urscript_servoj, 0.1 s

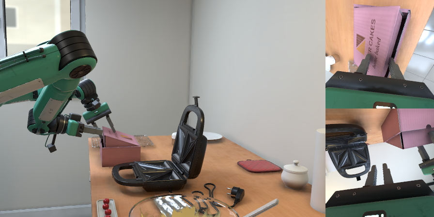R joints 114 -4 -116 121 -154 89 128, 509 140 164, 92 30 -26, -30 95 2, 16. L joints 87 70 -83 124 70 -79 -34, 553 341 113, 44 2 -90, -90 -1 -44, 48. Torso joints 480. Base. Camera 483 -1064 418, 21 97 -14, 98 -21 2
servoj([1.9843, -0.0760, -2.0320, 2.1197, -2.6934, 1.5575, 2.2328]) # right
rq_move(217) # right
servoj([1.5216, 1.2304, -1.4489, 2.1642, 1.2147, -1.3839, -0.6021]) # left
rq_move(144) # left
set_torso([0.480])
set_base([0.000, 0.000, 0.0000])

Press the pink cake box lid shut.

servoj([1.9835, -0.0769, -2.0321, 2.1187, -2.6927, 1.5587, 2.2333]) # right
servoj([1.5581, 1.1911, -1.4817, 2.0954, 1.3470, -1.4567, -0.6480]) # left
rq_move(146) # left
set_base([0.000, 0.000, 0.0002])
